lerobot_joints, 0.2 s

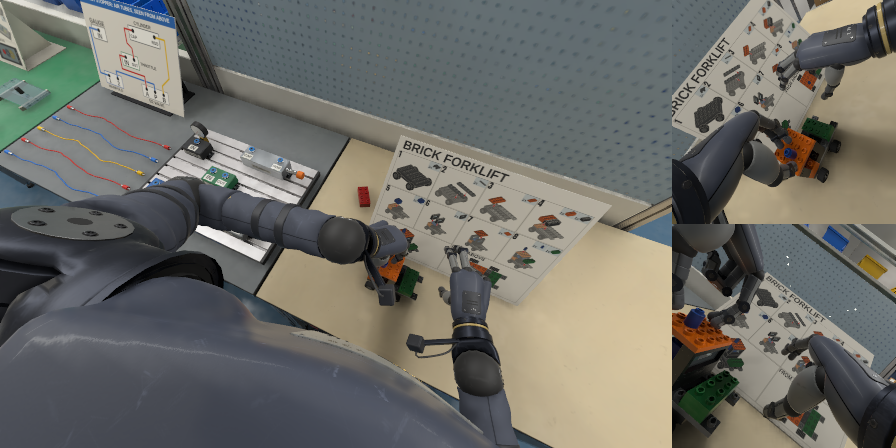R joints -34 15 -16 124 -28 -12 32, 388 -122 906, 62 17 -77, 74 20 64, 83, tips 15 -2 125, 24 96 126, 6 95 125, -10 40 66, -21 39 59. L joints 35 35 -78 132 14 -78 52, 341 15 927, 0 -2 -100, -82 58 -1, 27, tips 15 -25 124, 24 -68 126, 6 -67 125, -10 -40 63, -21 -38 57. Torso joints 800. Base. Head 25 62. Camera 108 28 1493, 43 20 -88, 42 -91 0
{"right_j1.pos": -33.9, "right_j2.pos": 14.7, "right_j3.pos": -16.4, "right_j4.pos": 123.8, "right_j5.pos": -28.3, "right_j6.pos": -12.4, "right_j7.pos": 31.8, "right_grip.pos": 86, "right_thumb_x.pos": 15.1, "right_thumb_y.pos": -2.1, "right_thumb_z.pos": 124.6, "right_index_x.pos": 23.6, "right_index_y.pos": 95.8, "right_index_z.pos": 125.8, "right_middle_x.pos": 6.2, "right_middle_y.pos": 95.1, "right_middle_z.pos": 125.4, "right_ring_x.pos": -10.2, "right_ring_y.pos": 39.8, "right_ring_z.pos": 65.9, "right_little_x.pos": -21.2, "right_little_y.pos": 39.3, "right_little_z.pos": 59.2, "left_j1.pos": 35.0, "left_j2.pos": 34.5, "left_j3.pos": -77.5, "left_j4.pos": 132.0, "left_j5.pos": 13.8, "left_j6.pos": -77.7, "left_j7.pos": 52.1, "left_grip.pos": 28, "left_thumb_x.pos": 15.3, "left_thumb_y.pos": -25.3, "left_thumb_z.pos": 124.3, "left_index_x.pos": 24.2, "left_index_y.pos": -67.8, "left_index_z.pos": 125.8, "left_middle_x.pos": 6.4, "left_middle_y.pos": -67.4, "left_middle_z.pos": 125.1, "left_ring_x.pos": -9.7, "left_ring_y.pos": -40.2, "left_ring_z.pos": 62.6, "left_little_x.pos": -21.0, "left_little_y.pos": -38.4, "left_little_z.pos": 57.3, "t1.pos": 800.5, "forward.pos": 0.0, "left.pos": 0.0, "turn_left.pos": 0.0, "pan.pos": 25.0, "tilt.pos": 62.0}

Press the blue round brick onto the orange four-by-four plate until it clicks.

{"right_j1.pos": -34.8, "right_j2.pos": 19.5, "right_j3.pos": -15.3, "right_j4.pos": 126.5, "right_j5.pos": -25.1, "right_j6.pos": -15.5, "right_j7.pos": 33.1, "right_grip.pos": 100, "right_thumb_x.pos": 15.2, "right_thumb_y.pos": -11.9, "right_thumb_z.pos": 123.1, "right_index_x.pos": 23.6, "right_index_y.pos": 104.6, "right_index_z.pos": 124.8, "right_middle_x.pos": 6.2, "right_middle_y.pos": 105.9, "right_middle_z.pos": 125.2, "right_ring_x.pos": -10.3, "right_ring_y.pos": 40.2, "right_ring_z.pos": 65.5, "right_little_x.pos": -21.7, "right_little_y.pos": 39.1, "right_little_z.pos": 59.3, "left_j1.pos": 37.3, "left_j2.pos": 35.6, "left_j3.pos": -76.3, "left_j4.pos": 134.4, "left_j5.pos": 16.8, "left_j6.pos": -79.6, "left_j7.pos": 51.2, "left_grip.pos": 40, "left_thumb_x.pos": 15.3, "left_thumb_y.pos": -17.8, "left_thumb_z.pos": 124.3, "left_index_x.pos": 24.2, "left_index_y.pos": -75.8, "left_index_z.pos": 124.8, "left_middle_x.pos": 6.4, "left_middle_y.pos": -75.9, "left_middle_z.pos": 125.1, "left_ring_x.pos": -9.7, "left_ring_y.pos": -40.2, "left_ring_z.pos": 64.5, "left_little_x.pos": -21.0, "left_little_y.pos": -38.4, "left_little_z.pos": 59.0, "t1.pos": 801.0, "forward.pos": 0.0, "left.pos": 0.0, "turn_left.pos": 0.0, "pan.pos": 24.8, "tilt.pos": 62.0}
